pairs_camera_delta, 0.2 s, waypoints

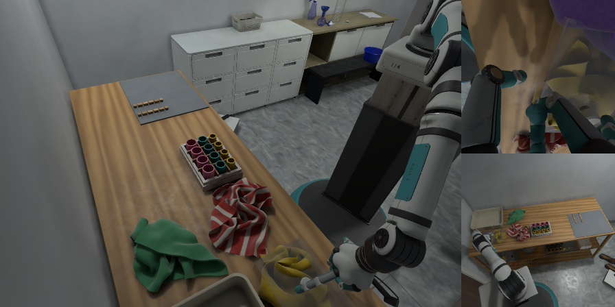R 273 332 725, -24 60 77, -94 -35 -2, 102, tips 0 -41 147, -15 5 125, 68 93 131, 12 -17 92, -113 -37 129. Base. Camera 769, 5 -73 -68

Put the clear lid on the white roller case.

position x=+5 y=-2 z=+3 index index_x=-4 index_y=+2 index_z=-4 middle middle_x=+1 middle_y=+2 middle_z=-2 ring ring_x=+1 ring_y=+0 ring_z=+1 little little_x=+0 little_y=+0 little_z=+0
